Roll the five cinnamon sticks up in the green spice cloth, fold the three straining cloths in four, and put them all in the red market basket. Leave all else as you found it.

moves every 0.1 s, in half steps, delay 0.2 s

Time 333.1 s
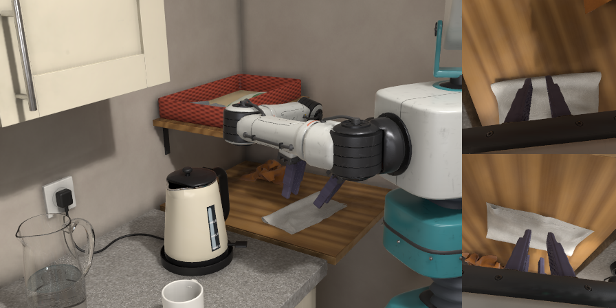C518 R559648597458585533438500422031e649633564 L539648613483597517571500570027e506573541

hold
L498500501
hold
hold
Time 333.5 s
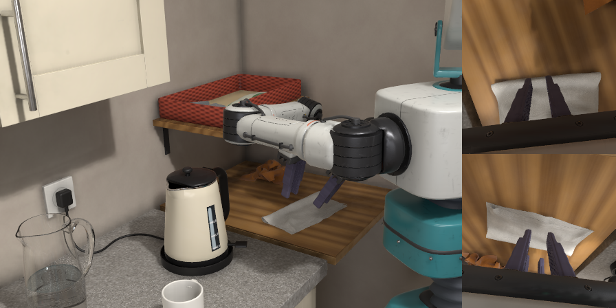C518 R559648597458585533438500422031e649633564 L539648613483597517571500570027e506573541

R497516499499506498500 L506518501499500498500
R493530497499510498500 L511536502
R493534497499512498500 L512540504499502498500
R495530496499510498500 L508534502499502498500
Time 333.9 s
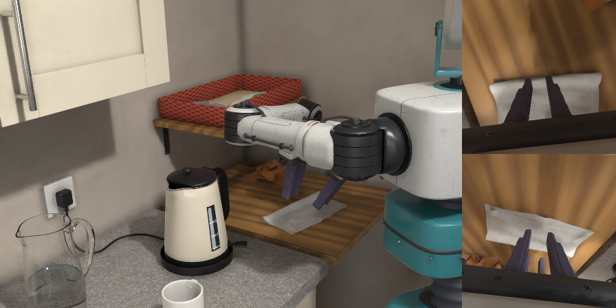C518 R559651597460585534436500423031e648633563 L540651613484597517571500570027e507574542

R498524497499506498500 L506526501
R500518500 L503520501
R500516500 L500514500
R500514500 L500512500
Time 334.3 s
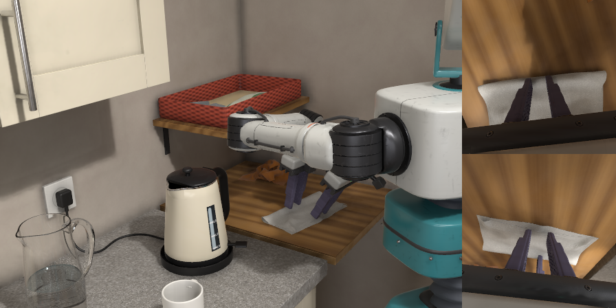C518 R558657596463586536431500428031e647635561 L541658614485597516572500569027e508578543

L497512499
R501504502500500500497 L498504501
hold
hold
